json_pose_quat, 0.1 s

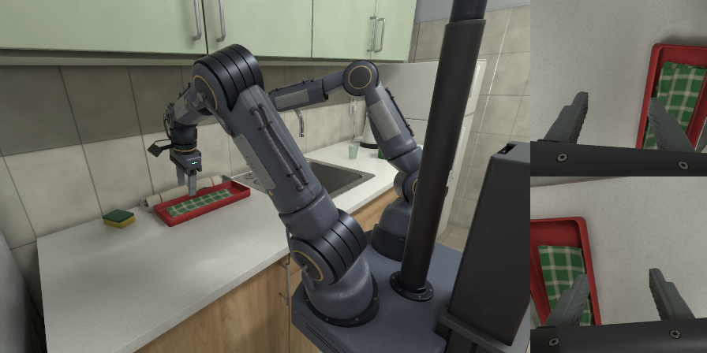R 554 0 176, 21 1 -98, -98 -5 -21, 60. L 541 276 176, 21 1 -98, 98 4 21, 60. Base. Camera -188 544 480, 73 -58 -36, -63 -77 -4
{"right": {"position": [0.554, 0.000, 0.176], "rotation": [0.075, -0.721, 0.685, -0.074], "gripper": 0.060}, "left": {"position": [0.541, 0.276, 0.176], "rotation": [0.072, 0.688, 0.718, 0.075], "gripper": 0.060}, "base": [0.000, 0.000, 0.000]}

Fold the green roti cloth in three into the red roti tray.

{"done": true}
